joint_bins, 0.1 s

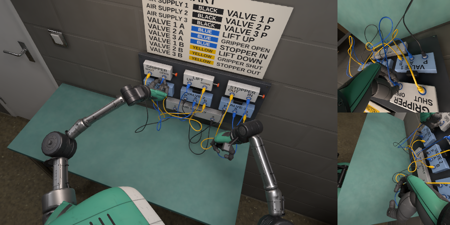R joints 105 48 -67 85 102 -99 -18, 526 -209 222, -24 -21 -95, 45 84 -30, 13, tips 17 28 107, 17 67 107, 7 44 74, -10 40 66, -21 39 59. L joints 109 39 -73 85 70 -57 -111, 728 130 338, 100 0 -2, 2 59 81, 4, tips 17 -37 124, 24 -58 126, 6 -54 125, -10 -42 58, -21 -41 53. Torso joints 180. Base. Camera 47 -154 1104, 56 21 -80, 34 -94 -1

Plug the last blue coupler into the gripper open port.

128 128 128 128 128 128 128 35 128 128 128 128 128 128 128 128 128 128 128 128 128 128 128 127 130 128 132 126 129 130 34 128 129 128 128 127 128 128 126 128 128 128 128 128 128 128 128 128 128 128
